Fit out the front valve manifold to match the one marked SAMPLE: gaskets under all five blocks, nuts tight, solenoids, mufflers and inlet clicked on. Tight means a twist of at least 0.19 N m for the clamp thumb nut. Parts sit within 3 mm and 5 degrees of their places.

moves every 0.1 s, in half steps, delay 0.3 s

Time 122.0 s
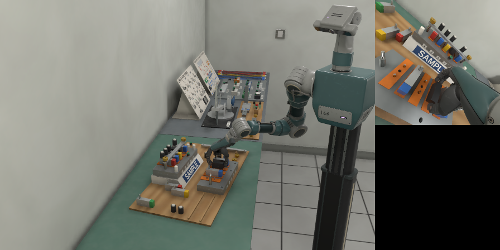C522 R532718672500600504406499534059t515510624i524583626m507584626r490540562l478540556e629684700

R465456472508500497500t500494500i500506500m500505500l501500501e420506499
R446466458513498495500t500489500i500512500m500511500
R430472444517498494500t500487500i500513500m499513500
R420474437521498494500l500499501
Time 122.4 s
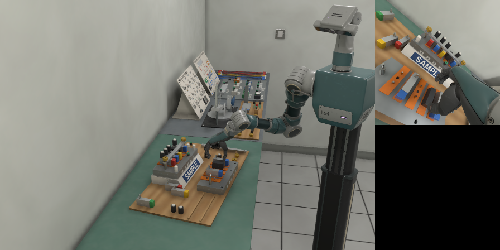C522 R530708670501600506406499534059t515510625i524583626m507584626r490540565l478540558e623685701

R415474434521498494500
R413474434521496492500e367480443
R415474434521496494500e378470440
R418476437521498494500
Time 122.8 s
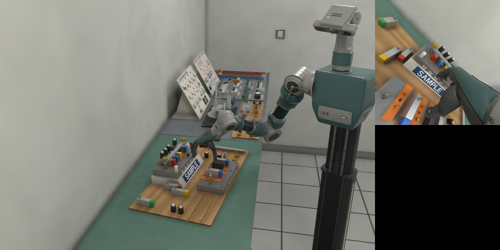C522 R514702659505598519406498533086t515496625i524597626m506597626r490540566l479539559e597686694

R426480442519498494500
R433488449515498496500
R444502458512498497500
R456514465510498499500
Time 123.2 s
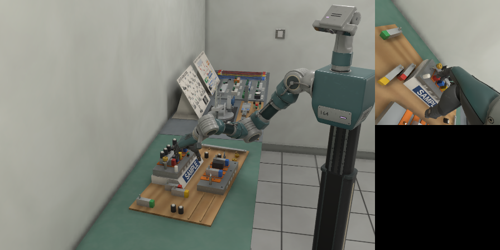C522 R496698646511593534405499531087t515496625i524598626m506598626r490540566l479539560e571681681

R467528472508498499500
R476540479506498499500
R483550486
R493558491
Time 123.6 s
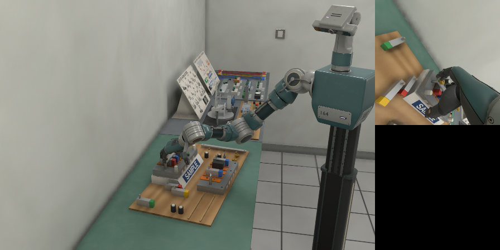C522 R483699637513589543405499530087t515496625i524598626m506598626r490540566l479539560e559676667

R500558496
R504550500500498500500
R504532500
R502512500
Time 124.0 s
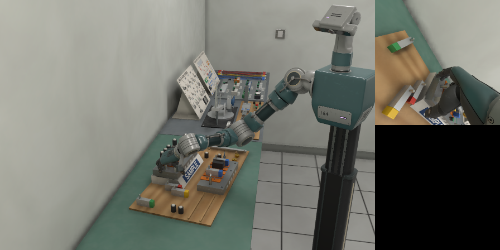C522 R480709635514588545405500530087t515496625i524598626m506598626r490540566l479539560e559677661

hold
hold
hold
hold
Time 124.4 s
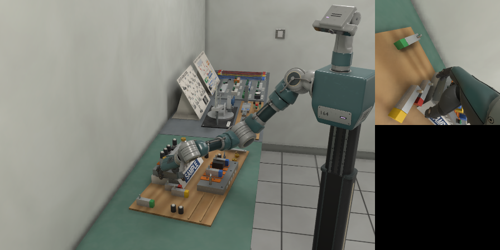C522 R480716635514588545404500529087t515496625i524598626m506598626r490540566l479539560e560678661

R504498500
R506496503
hold
hold
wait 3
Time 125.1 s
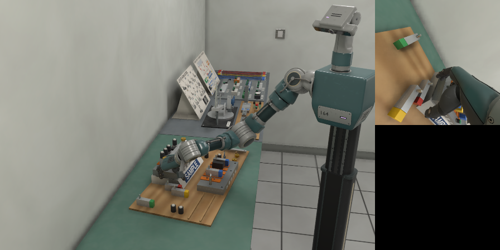C522 R480716635514588545404500529087t515496625i524598626m506598626r490540566l479539560e561678661

R504500500
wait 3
R504516498500502500500
R504532496
R504540496
R504540496
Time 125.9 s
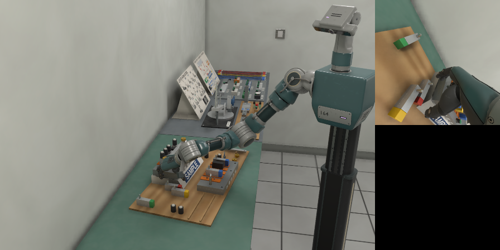C522 R480716635514588545404500529087t515496625i524598626m506598626r490540566l479539560e561678661

R504534498
R504522500
R504512500
hold
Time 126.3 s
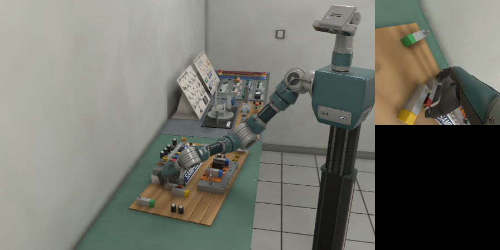C522 R480725634514588545405500530087t515496625i524598626m506598626r490540566l479539560e562680659

hold
Rt500502500i500499500m500498500
Rt500504500i500497500m500496500
Rt500504500m500496500
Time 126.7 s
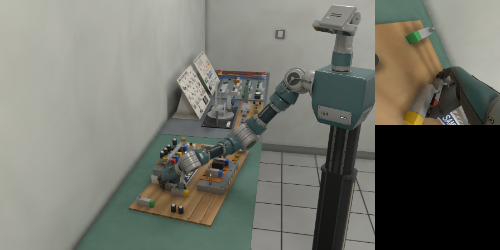C522 R481728634514588545405500530087t515496625i524598626m506598626r490540566l479539560e563680658

Rt500504500i500497500m500496500
Rt500504500i500497500m500495500
Rt500504500
Rt500504500i500497500m501501500
Rt500499500i500497500
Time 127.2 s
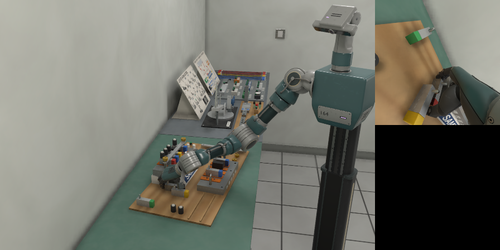C522 R481728634514588545405500530078t515501625i524594626m506593626r490540566l479539560e563680658

Ri500501500
Rt500507500i500499500m500495499l500500499
Rt500516500i499495500m499491499r500500497l501500497
Rt501522499i499491500m499489499
R502494500i499491500r500500497l501501497
R502474500t501521499i500489500m500488499r500500497l501501497e489492507
R502452500
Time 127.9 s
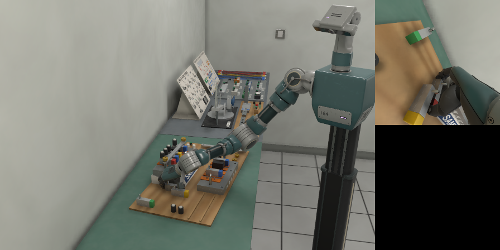C522 R481728634514588545405500530072t515504625i524592626m506591625r490540565l479539558e563680658

R504434500r500500497l500500498
R504426500500502500500r500500497l500500498
R508426501
R512430503498500502500t500521498r500501498l500501498
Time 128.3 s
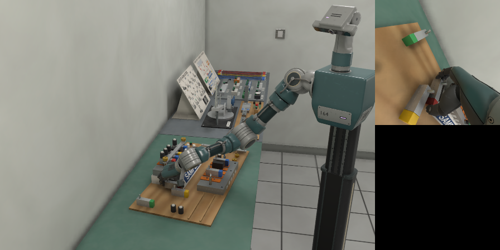C522 R480723634514588545405500530071t515505625i524591625m506591625r490540561l479540555e561679660

R520438504494500501500
R527444507492502503500
R535452510492502503500t500521499r499501499l500501499
R543458511490502503500
